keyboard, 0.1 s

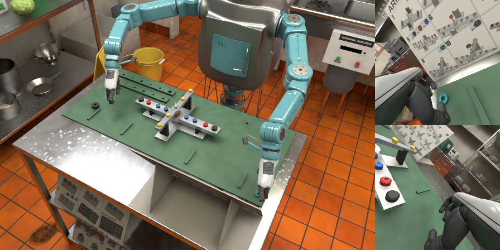R -306 911 1097, 0 100 0, -16 0 -99, 30, tips 16 16 107, 16 78 108, 6 44 74. L 265 951 644, 0 100 0, 12 0 99, 22, tips 17 -21 106, 17 -72 107, 6 -44 75. Base. Camera 978, 1 70 72, 100 -1 0

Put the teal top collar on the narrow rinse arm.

R> a24 f7 w4 e4
